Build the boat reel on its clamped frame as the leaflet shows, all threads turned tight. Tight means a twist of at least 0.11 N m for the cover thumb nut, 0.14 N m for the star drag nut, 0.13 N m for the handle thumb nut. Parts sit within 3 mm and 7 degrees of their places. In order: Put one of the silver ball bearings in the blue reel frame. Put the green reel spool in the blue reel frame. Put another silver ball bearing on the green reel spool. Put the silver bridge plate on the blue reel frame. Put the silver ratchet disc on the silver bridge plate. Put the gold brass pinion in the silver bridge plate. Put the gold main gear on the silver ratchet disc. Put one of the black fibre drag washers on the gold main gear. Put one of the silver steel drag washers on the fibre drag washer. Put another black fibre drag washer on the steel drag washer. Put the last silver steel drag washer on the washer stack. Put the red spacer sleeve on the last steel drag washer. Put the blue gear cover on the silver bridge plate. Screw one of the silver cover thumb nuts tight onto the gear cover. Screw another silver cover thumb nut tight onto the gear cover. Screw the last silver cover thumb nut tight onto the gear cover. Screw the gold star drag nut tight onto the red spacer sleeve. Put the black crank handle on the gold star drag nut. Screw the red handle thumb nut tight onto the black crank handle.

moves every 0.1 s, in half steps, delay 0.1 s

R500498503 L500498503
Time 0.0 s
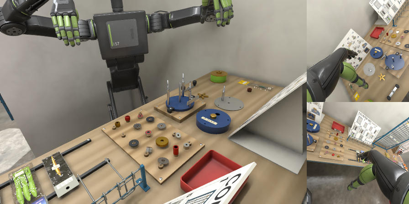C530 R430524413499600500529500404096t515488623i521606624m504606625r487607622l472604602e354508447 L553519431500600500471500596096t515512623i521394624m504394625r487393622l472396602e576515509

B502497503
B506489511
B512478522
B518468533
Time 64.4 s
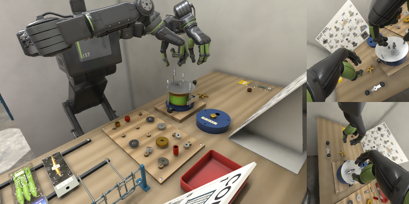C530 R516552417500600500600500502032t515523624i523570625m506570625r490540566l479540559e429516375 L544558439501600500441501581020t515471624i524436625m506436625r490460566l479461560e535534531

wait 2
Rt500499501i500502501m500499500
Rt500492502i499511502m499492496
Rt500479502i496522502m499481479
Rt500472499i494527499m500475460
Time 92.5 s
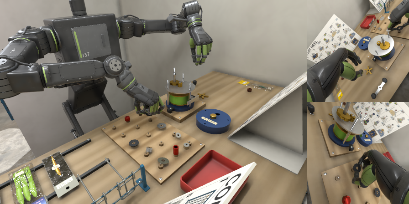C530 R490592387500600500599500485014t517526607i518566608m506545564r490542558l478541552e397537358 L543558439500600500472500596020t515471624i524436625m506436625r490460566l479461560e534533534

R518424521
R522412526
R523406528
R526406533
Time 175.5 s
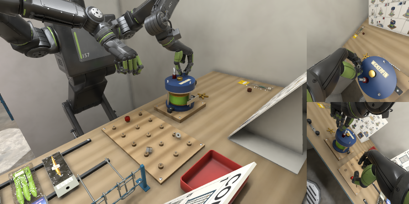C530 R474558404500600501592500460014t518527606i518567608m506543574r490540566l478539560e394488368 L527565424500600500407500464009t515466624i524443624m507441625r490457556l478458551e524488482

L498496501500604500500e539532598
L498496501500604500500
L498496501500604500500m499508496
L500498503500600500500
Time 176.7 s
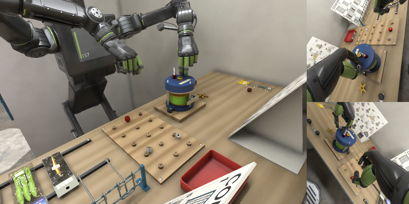C530 R474558404500600500592500460014t518527606i518567608m506543574r490540566l478539560e394488368 L527565424501600500514500599009t516466624i524443625m506442624r490457556l478458551e536512522

L498498501
hold
hold
L500500500503492500500t499492498i499504499m500505498
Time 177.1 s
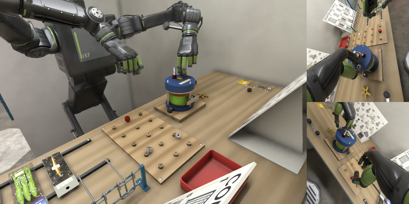C530 R474558404500600500592500460014t518527606i518567608m506543574r490540566l478539560e394488368 L527564424500600499530501596009t516466624i524443625m506442624r490457556l478458551e537515522

L500498500502480499500t500498500i500501500m500501500
L500494500500454500500t500501500i500499500m500498500
L500490500500430500500t500503500i500497500m500496500
L500486500500420500500t500503500i500497500
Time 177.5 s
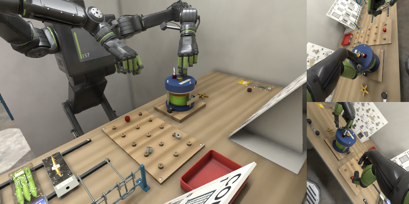C530 R474558404500600500592500460014t518527606i518567608m506543574r490540566l478539560e394488368 L527564424500600500513500599011t516467625i524441625m506441625r490457556l478458551e536514523

L497486500500418500500
L496488501499416498500
L494490499499410498500i500499500r500501501l500500501
L495494496499402498500i500498500m500499501r500502504l500500503
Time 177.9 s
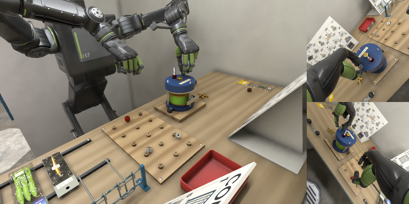C530 R474558404500600500592500460014t518527606i518567608m506543574r490540566l478539560e394488368 L527562425500600500453500588017t516470625i524438625m506438625r490457556l478458551e536509520

L495498496500396500500t499501500r500501503l500501503
L494500499500394500500r500501506l501502505e487464393
L494500499500392500500m500499500l500501503
L494498499502390499500i500499500r500500502l500500503e471468392
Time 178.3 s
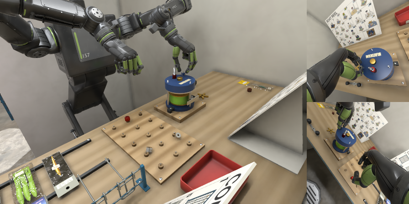C530 R474558404500600500592500460014t518527606i518567608m506543574r490540566l478539560e394488368 L527562424499600499405500532019t515470625i524437625m506437625r490459560l478460555e535503502

L494502502503390500500r500500502l500500502e459456399
L496504501503392500500r500500502e453456411
L497510502502390499500e451468419
L498512501502390499500r500500502l501500501e462490431
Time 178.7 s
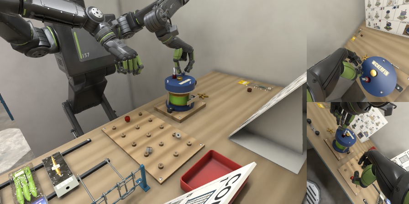C530 R474558404500600500592500460014t518527606i518567608m506543574r490540566l478539560e394488368 L527563424500600500412500453020t515471625i524436625m506436625r490459564l478460558e527495481

L498506501500418500500e477500455
L498502501500466500500r500501501
Ll500501501
L497498502500500500500
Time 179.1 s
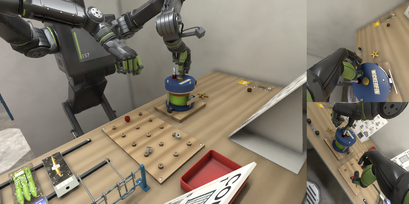C530 R474559404500600501592500460014t518527606i518567608m506543574r490540566l478539560e394488368 L527565424500600500452500412020t515471625i524436625m506436625r490459566l479460559e522493471

hold
hold
hold
L498498501500506500500t500494500i500505500m500505500
L498498501500514500500
